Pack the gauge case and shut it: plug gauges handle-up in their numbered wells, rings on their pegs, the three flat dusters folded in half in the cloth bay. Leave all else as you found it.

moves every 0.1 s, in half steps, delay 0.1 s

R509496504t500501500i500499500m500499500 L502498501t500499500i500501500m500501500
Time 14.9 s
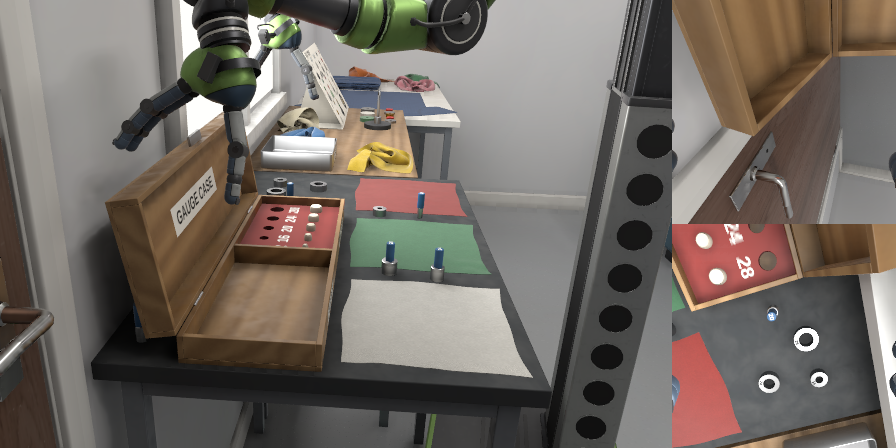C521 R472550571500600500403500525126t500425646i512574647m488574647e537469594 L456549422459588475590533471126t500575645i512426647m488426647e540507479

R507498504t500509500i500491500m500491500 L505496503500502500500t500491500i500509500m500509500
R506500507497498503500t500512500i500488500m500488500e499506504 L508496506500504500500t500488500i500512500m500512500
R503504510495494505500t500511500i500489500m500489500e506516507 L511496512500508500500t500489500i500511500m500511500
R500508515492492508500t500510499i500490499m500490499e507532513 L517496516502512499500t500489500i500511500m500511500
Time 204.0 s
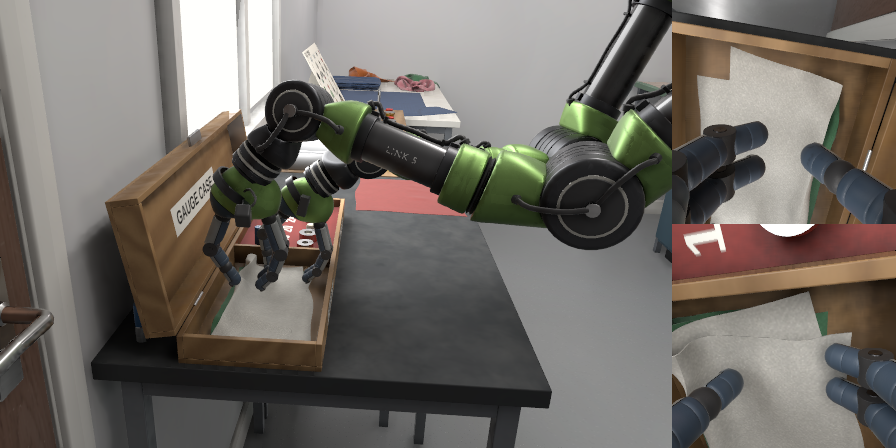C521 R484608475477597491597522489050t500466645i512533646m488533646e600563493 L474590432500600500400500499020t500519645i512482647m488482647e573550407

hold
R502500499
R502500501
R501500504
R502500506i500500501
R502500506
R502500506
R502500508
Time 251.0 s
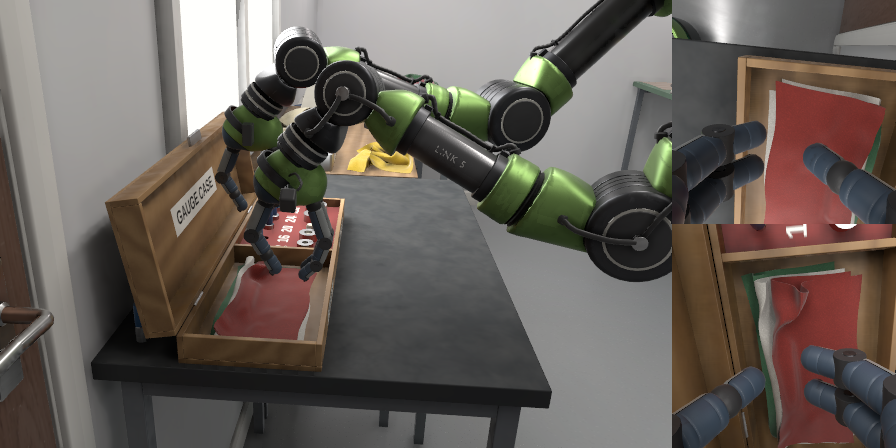C521 R471577471500600500600500495022t500480645i512519646m488519646e571543486 L491583426500600500400500505023t500521645i512481647m488481647e586558402

R492422479501500510500 L605492468
R493424481501502510500 L603492469
R491426482501502510500 L596492471
R491430482500500508500 L590492472
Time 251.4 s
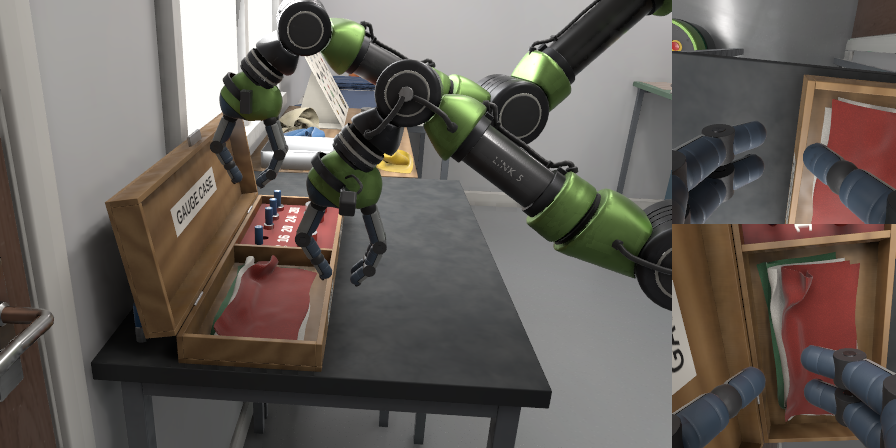C521 R470564468495600500600505495022t500480645i512519646m488519646e569541484 L507582421500600500400500505023t500521645i512481647m488481647e599564398

R493438483500500508500 L578494475
R495444487 L569494480
R495452489500500506500 L558494483500500500500
R497460490502500506500 L548496485
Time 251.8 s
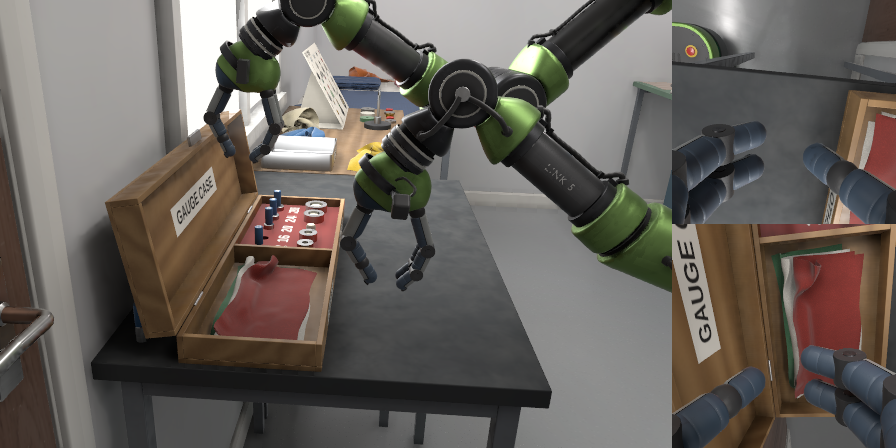C521 R468554465490600500599510494022t500480645i512519646m488519646e567538482 L520581417500600500400500505023t500521645i512481647m488481647e610568394

R498470492 L537496490
R498478494 L525498493
R499486498
L508500498
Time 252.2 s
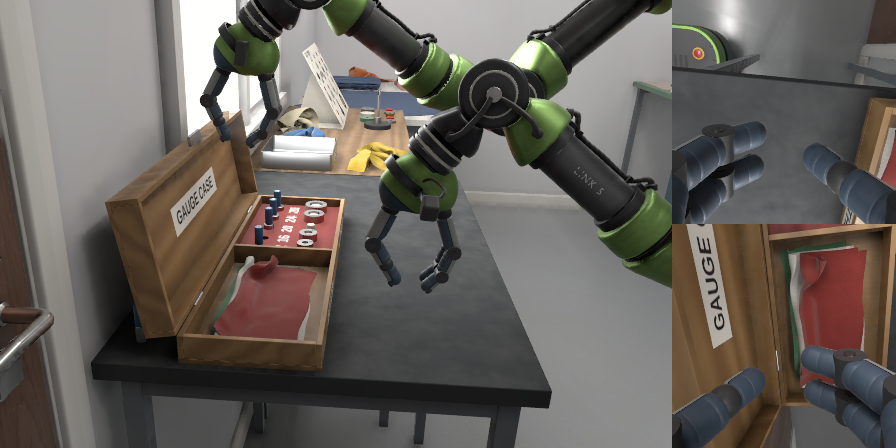C521 R467549463488599501599512495022t500480645i512519646m488519646e565536481 L527580415500600500400500505023t500521645i512481647m488481647e616569393

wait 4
L502498501
hold
R505498503
hold
hold
